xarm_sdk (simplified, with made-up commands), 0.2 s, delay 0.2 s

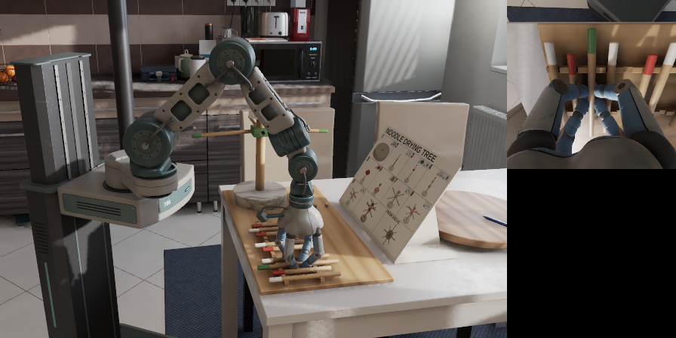R 521 10 785, 0 0 -100, 22 98 0, 17, tips 0 -18 156, 18 0 156, 0 18 156, -18 0 156. Base. Camera 816 -1087 1439, -34 88 -34, 93 36 1
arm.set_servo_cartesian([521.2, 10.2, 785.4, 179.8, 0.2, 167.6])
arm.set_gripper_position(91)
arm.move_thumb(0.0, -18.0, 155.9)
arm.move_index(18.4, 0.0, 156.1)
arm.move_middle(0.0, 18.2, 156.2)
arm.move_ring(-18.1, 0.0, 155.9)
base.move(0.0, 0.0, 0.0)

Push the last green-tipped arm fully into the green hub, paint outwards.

arm.set_servo_cartesian([516.7, 16.2, 823.4, 180.2, 0.1, 170.0])
arm.set_gripper_position(13)
arm.move_thumb(0.0, -11.1, 152.6)
arm.move_index(6.2, 0.0, 150.2)
arm.move_middle(0.0, 6.2, 150.3)
arm.move_ring(-7.0, 0.0, 150.4)
base.move(0.0, 0.3, 0.0)
